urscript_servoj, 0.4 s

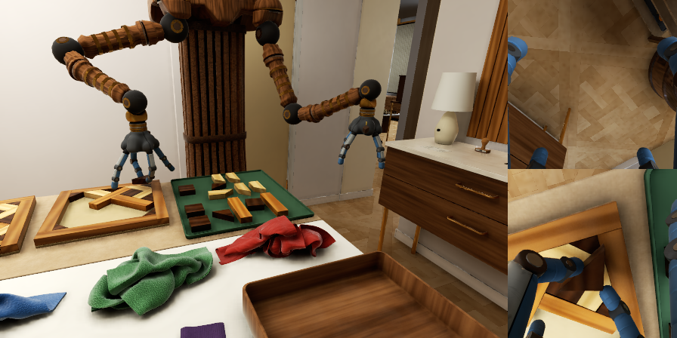R joints 90 78 -124 119 61 -68 14, 435 -468 78, 0 1 -100, 91 42 0, 36, tips 0 -28 178, 124 0 174, 0 28 179, -116 0 177. L joints 10 25 6 91 -2 -115 74, 680 392 117, 0 0 -100, 0 -100 0, 195, tips 0 110 179, 110 0 179, 0 -110 179, -110 0 179. Torso joints 464. Base. Camera 1557 -540 466, -85 41 -32, 43 90 1
servoj([1.5719, 1.3590, -2.1609, 2.0792, 1.0668, -1.1831, 0.2419]) # right
rq_move(208) # right
set_thumb([0.000, -0.028, 0.178]) # right
set_index([0.124, 0.000, 0.174]) # right
set_middle([0.000, 0.028, 0.179]) # right
set_ring([-0.116, 0.000, 0.177]) # right
servoj([0.1781, 0.4324, 0.0974, 1.5820, -0.0433, -2.0111, 1.2853]) # left
rq_move(0) # left
set_thumb([0.000, 0.110, 0.179]) # left
set_index([0.110, 0.000, 0.179]) # left
set_middle([0.000, -0.110, 0.179]) # left
set_ring([-0.110, 0.000, 0.179]) # left
set_torso([0.464])
set_base([0.000, 0.000, 0.0000])

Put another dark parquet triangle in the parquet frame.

servoj([1.7203, 1.3695, -2.1346, 1.9849, 1.1236, -1.1585, 0.3595]) # right
rq_move(227) # right
set_thumb([0.000, -0.017, 0.173]) # right
set_index([0.129, 0.000, 0.171]) # right
set_middle([0.000, 0.010, 0.170]) # right
servoj([0.1782, 0.4334, 0.0970, 1.5804, -0.0441, -2.0106, 1.2851]) # left
set_base([0.000, 0.000, 0.0003])
